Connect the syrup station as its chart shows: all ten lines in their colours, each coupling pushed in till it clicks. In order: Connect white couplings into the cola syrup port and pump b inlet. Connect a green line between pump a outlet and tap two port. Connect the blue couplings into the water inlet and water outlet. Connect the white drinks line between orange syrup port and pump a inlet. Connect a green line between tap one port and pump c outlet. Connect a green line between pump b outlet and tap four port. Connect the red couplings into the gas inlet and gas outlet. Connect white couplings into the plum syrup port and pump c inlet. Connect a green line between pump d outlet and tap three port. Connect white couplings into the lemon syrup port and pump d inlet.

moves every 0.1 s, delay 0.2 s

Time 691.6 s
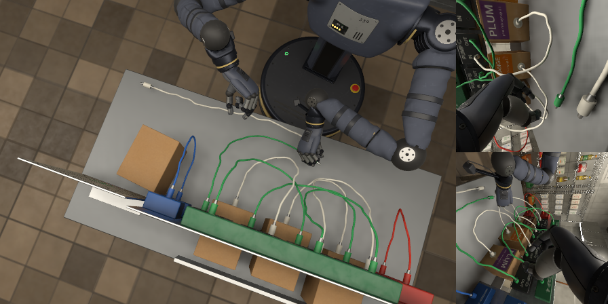C580 R501752316478569431595500469014t516526624i515567625m507543574r490540566l478539559e462769407 L569821295553567448570501572014t515474625i515433625m506457574r490460567l479461560e622765290

L500510503501496499500e486494502
L500518506500492499500e476492504
L500522506499492499500e479503507
L500525505500493499500e488514508
L500524503e494515507
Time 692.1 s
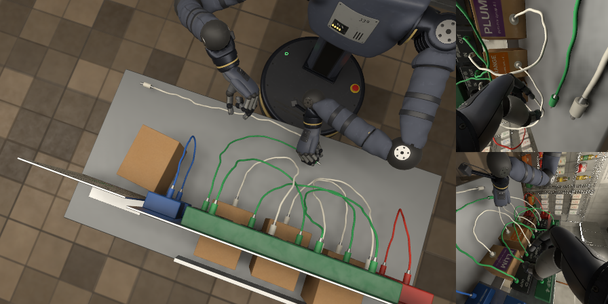C580 R502752316478569431595500469014t516526624i515567625m507543574r490540566l478539559e462769407 L569824295556567451567499575014t515474625i515433625m506457574r490460566l479461559e617764291

L501519501e497511505
L500510500
L500503500
hold
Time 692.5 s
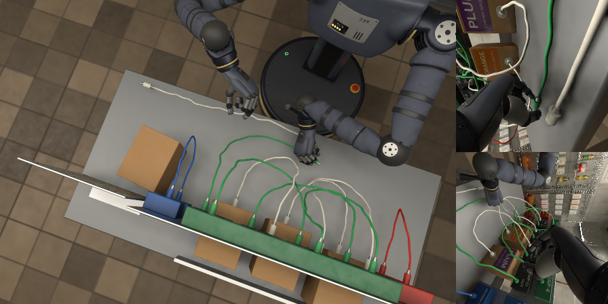C580 R501752316478569431595500469014t516526624i515567625m507543574r490540566l478539559e462768407 L570835297561566455560499580014t515474625i515433625m506457574r490460566l479461559e613769294

Lt500495499i500504500
Li500505500
Li500505500
Lt501493498i501506498m500500499
